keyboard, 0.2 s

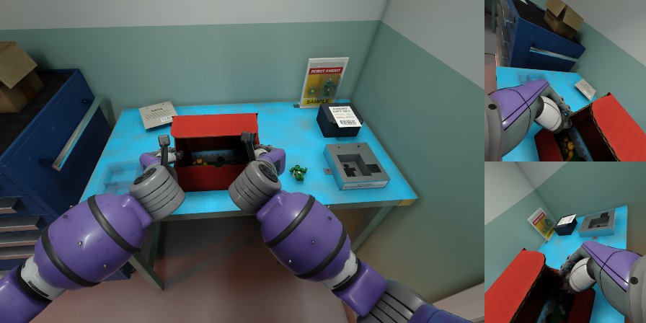R 32 426 434, -43 48 77, 90 24 36, 1, tips 14 38 124, 24 55 126, 6 54 125, -11 43 56. L -170 424 424, 35 47 81, 93 -23 -27, 1, tips 15 -37 124, 24 -52 126, 6 -54 126, -10 -43 56. Base. Head -8 47. Camera 556, 0 73 68, 100 0 0

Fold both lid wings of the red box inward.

R> x1 thumb -1 -4 1 index 1 2 1 middle 0 1 1 L> a1 r4 x1 thumb -3 10 4 index 2 -7 3 middle 1 -6 3
